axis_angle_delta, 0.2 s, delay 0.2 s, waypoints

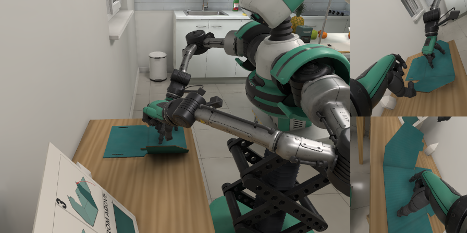R 423 -27 15, 1 0 -100, 59 81 1, 67, tips 15 -12 123, 15 97 126, 6 44 74, -10 40 66, -22 39 60. L 454 148 150, 18 -34 -92, -44 82 -38, 28, tips 17 -18 106, 16 -77 108, 6 -44 74, -10 -40 66, -21 -39 60. Base. Camera 454 824 555, -6 -88 -48, -100 6 1

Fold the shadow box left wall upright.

right position: 0.0 -0.2 -0.5; rotation: -0.81 0.57 -0.11 1.8; gripper: 6.6; thumb: 0.0 0.0 0.0; index: 0.0 -0.2 0.0; middle: 0.0 -0.1 0.1; ring: 0.0 0.0 0.0; little: 0.1 0.0 0.0
left position: 0.3 1.6 -3.1; rotation: 0.88 0.48 -0.01 3.5; gripper: 2.8; thumb: 0.0 0.0 0.0; index: 0.0 0.1 0.0; middle: 0.0 0.0 -0.1; ring: 0.0 0.0 0.0; little: 0.0 0.0 0.0
base: 0.0 0.0 0.0
